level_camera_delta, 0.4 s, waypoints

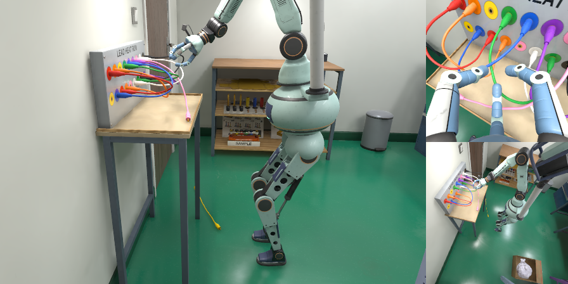R -170 184 1515, -76 55 -35, -12 42 90, 32, tips 0 -25 146, 21 12 146, -21 12 146. Base. Camera 1245, 1 36 93, 100 -1 0

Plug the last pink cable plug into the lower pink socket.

R534532461526447507501t500500500i501500500m499500500
